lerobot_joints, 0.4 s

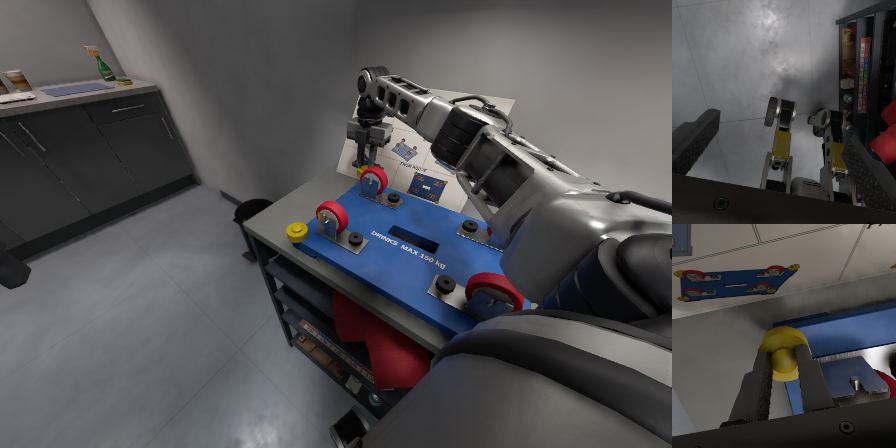R joints 87 42 -73 37 76 -97 63, 565 -460 949, 0 0 -100, -94 -35 0, 22. L joints 119 48 -89 112 117 -103 68, 358 179 1106, 0 0 -100, 0 -100 0, 110. Torso joints 381. Base. Head -34 42. Camera 109 -47 1261, 62 -42 -67, -56 -83 0
{"right_j1.pos": 86.6, "right_j2.pos": 42.4, "right_j3.pos": -72.7, "right_j4.pos": 37.2, "right_j5.pos": 76.4, "right_j6.pos": -97.2, "right_j7.pos": 63.0, "right_grip.pos": 20, "left_j1.pos": 119.2, "left_j2.pos": 48.0, "left_j3.pos": -88.9, "left_j4.pos": 112.4, "left_j5.pos": 117.3, "left_j6.pos": -103.1, "left_j7.pos": 67.8, "left_grip.pos": 100, "t1.pos": 381.5, "forward.pos": 0.0, "left.pos": 0.0, "turn_left.pos": 0.0, "pan.pos": -34.0, "tilt.pos": 41.9}

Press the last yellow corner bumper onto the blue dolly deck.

{"right_j1.pos": 85.4, "right_j2.pos": 42.5, "right_j3.pos": -72.4, "right_j4.pos": 37.5, "right_j5.pos": 76.4, "right_j6.pos": -96.2, "right_j7.pos": 63.1, "right_grip.pos": 0, "left_j1.pos": 119.2, "left_j2.pos": 48.0, "left_j3.pos": -88.9, "left_j4.pos": 112.4, "left_j5.pos": 117.3, "left_j6.pos": -103.1, "left_j7.pos": 67.8, "left_grip.pos": 100, "t1.pos": 381.5, "forward.pos": 0.0, "left.pos": 0.0, "turn_left.pos": 0.0, "pan.pos": -34.0, "tilt.pos": 41.9}
